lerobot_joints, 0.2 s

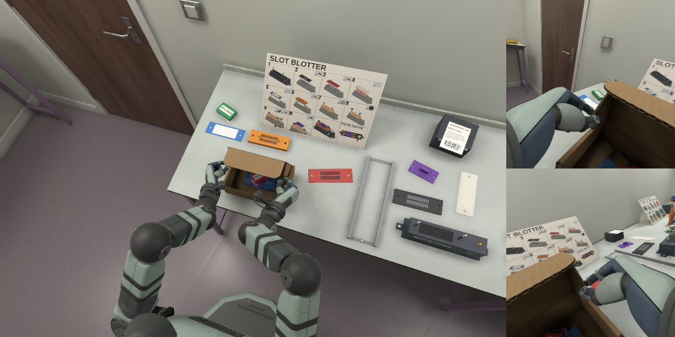R joints 131 -3 48 103 66 33 97, 611 -37 151, 77 45 -46, 51 -86 1, 0, tips 15 32 104, 15 44 106, 6 38 52, -8 36 47. L joints 145 -9 13 117 32 35 102, 609 167 147, 78 -42 -46, -47 -88 -1, 0, tips 14 -36 105, 13 -49 107, 5 -38 53, -8 -36 47. Torso joints 701. Base. Camera 219 -181 1184, 35 23 -91, 33 -94 -11
{"right_j1.pos": 130.6, "right_j2.pos": -3.1, "right_j3.pos": 47.7, "right_j4.pos": 102.9, "right_j5.pos": 66.1, "right_j6.pos": 33.1, "right_j7.pos": 97.4, "right_grip.pos": 0, "right_thumb_x.pos": 14.9, "right_thumb_y.pos": 31.5, "right_thumb_z.pos": 104.0, "right_index_x.pos": 14.8, "right_index_y.pos": 43.6, "right_index_z.pos": 105.7, "right_middle_x.pos": 5.6, "right_middle_y.pos": 38.4, "right_middle_z.pos": 52.4, "right_ring_x.pos": -8.2, "right_ring_y.pos": 35.8, "right_ring_z.pos": 46.9, "left_j1.pos": 145.2, "left_j2.pos": -8.7, "left_j3.pos": 12.5, "left_j4.pos": 117.1, "left_j5.pos": 31.7, "left_j6.pos": 34.8, "left_j7.pos": 102.0, "left_grip.pos": 0, "left_thumb_x.pos": 13.7, "left_thumb_y.pos": -36.1, "left_thumb_z.pos": 104.7, "left_index_x.pos": 13.0, "left_index_y.pos": -49.0, "left_index_z.pos": 106.7, "left_middle_x.pos": 5.3, "left_middle_y.pos": -37.8, "left_middle_z.pos": 53.1, "left_ring_x.pos": -8.3, "left_ring_y.pos": -36.0, "left_ring_z.pos": 47.0, "t1.pos": 701.1, "forward.pos": 0.0, "left.pos": 0.0, "turn_left.pos": 0.0}

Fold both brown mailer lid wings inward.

{"right_j1.pos": 127.9, "right_j2.pos": -3.4, "right_j3.pos": 45.9, "right_j4.pos": 106.8, "right_j5.pos": 65.3, "right_j6.pos": 40.9, "right_j7.pos": 102.7, "right_grip.pos": 0, "right_thumb_x.pos": 15.9, "right_thumb_y.pos": 48.9, "right_thumb_z.pos": 96.9, "right_index_x.pos": 17.1, "right_index_y.pos": 24.1, "right_index_z.pos": 97.0, "right_middle_x.pos": 5.7, "right_middle_y.pos": 38.0, "right_middle_z.pos": 52.8, "right_ring_x.pos": -8.2, "right_ring_y.pos": 35.4, "right_ring_z.pos": 47.3, "left_j1.pos": 141.6, "left_j2.pos": -7.8, "left_j3.pos": 11.9, "left_j4.pos": 119.7, "left_j5.pos": 30.5, "left_j6.pos": 44.1, "left_j7.pos": 104.3, "left_grip.pos": 0, "left_thumb_x.pos": 15.2, "left_thumb_y.pos": -54.4, "left_thumb_z.pos": 96.8, "left_index_x.pos": 17.4, "left_index_y.pos": -25.7, "left_index_z.pos": 96.6, "left_middle_x.pos": 5.2, "left_middle_y.pos": -37.8, "left_middle_z.pos": 53.1, "left_ring_x.pos": -8.3, "left_ring_y.pos": -36.1, "left_ring_z.pos": 47.0, "t1.pos": 700.8, "forward.pos": -0.1, "left.pos": 0.0, "turn_left.pos": 0.0}
